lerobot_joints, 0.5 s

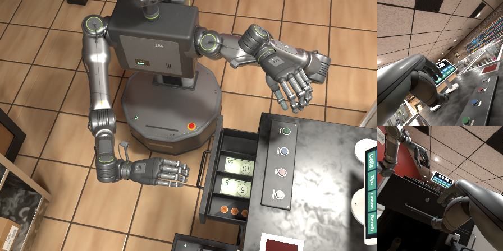R joints 78 -5 54 89 -69 -44, 689 259 899, -15 79 -59, 4 60 80, 49, tips 18 22 148, 25 89 150, 5 89 149, -15 90 145, -33 93 130. L joints 63 91 125 38 -111 51, 501 576 1115, 59 50 -64, -49 -42 -77, 50, tips 18 -22 148, 25 -89 149, 5 -89 149, -15 -90 145, -32 -92 130. Torso joints 329. Camera 1135 456 2118, -45 -15 -88, -21 98 -6
{"right_j1.pos": 78.3, "right_j2.pos": -5.2, "right_j3.pos": 54.4, "right_j4.pos": 89.3, "right_j5.pos": -69.2, "right_j6.pos": -44.3, "right_grip.pos": 43, "right_thumb_x.pos": 17.9, "right_thumb_y.pos": 22.5, "right_thumb_z.pos": 147.9, "right_index_x.pos": 24.9, "right_index_y.pos": 89.1, "right_index_z.pos": 149.6, "right_middle_x.pos": 4.8, "right_middle_y.pos": 88.8, "right_middle_z.pos": 149.1, "right_ring_x.pos": -14.8, "right_ring_y.pos": 90.0, "right_ring_z.pos": 144.8, "right_little_x.pos": -32.8, "right_little_y.pos": 92.6, "right_little_z.pos": 129.9, "left_j1.pos": 63.0, "left_j2.pos": 90.5, "left_j3.pos": 125.5, "left_j4.pos": 38.3, "left_j5.pos": -110.7, "left_j6.pos": 51.3, "left_grip.pos": 44, "left_thumb_x.pos": 17.9, "left_thumb_y.pos": -21.7, "left_thumb_z.pos": 148.1, "left_index_x.pos": 25.0, "left_index_y.pos": -89.3, "left_index_z.pos": 148.9, "left_middle_x.pos": 4.6, "left_middle_y.pos": -89.3, "left_middle_z.pos": 149.4, "left_ring_x.pos": -15.4, "left_ring_y.pos": -89.8, "left_ring_z.pos": 144.7, "left_little_x.pos": -32.4, "left_little_y.pos": -92.4, "left_little_z.pos": 130.0, "t1.pos": 328.8}

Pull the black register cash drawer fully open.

{"right_j1.pos": 79.3, "right_j2.pos": -5.7, "right_j3.pos": 49.5, "right_j4.pos": 94.1, "right_j5.pos": -70.1, "right_j6.pos": -51.0, "right_grip.pos": 43, "right_thumb_x.pos": 17.5, "right_thumb_y.pos": 21.7, "right_thumb_z.pos": 148.2, "right_index_x.pos": 24.9, "right_index_y.pos": 89.0, "right_index_z.pos": 149.7, "right_middle_x.pos": 4.8, "right_middle_y.pos": 88.1, "right_middle_z.pos": 149.1, "right_ring_x.pos": -14.8, "right_ring_y.pos": 89.5, "right_ring_z.pos": 144.7, "right_little_x.pos": -32.7, "right_little_y.pos": 92.6, "right_little_z.pos": 129.9, "left_j1.pos": 63.0, "left_j2.pos": 90.4, "left_j3.pos": 125.5, "left_j4.pos": 38.3, "left_j5.pos": -110.8, "left_j6.pos": 51.2, "left_grip.pos": 44, "left_thumb_x.pos": 18.2, "left_thumb_y.pos": -21.3, "left_thumb_z.pos": 148.1, "left_index_x.pos": 24.6, "left_index_y.pos": -89.6, "left_index_z.pos": 149.1, "left_middle_x.pos": 4.3, "left_middle_y.pos": -89.5, "left_middle_z.pos": 149.5, "left_ring_x.pos": -15.3, "left_ring_y.pos": -89.9, "left_ring_z.pos": 144.6, "left_little_x.pos": -32.4, "left_little_y.pos": -92.6, "left_little_z.pos": 130.0, "t1.pos": 328.7}
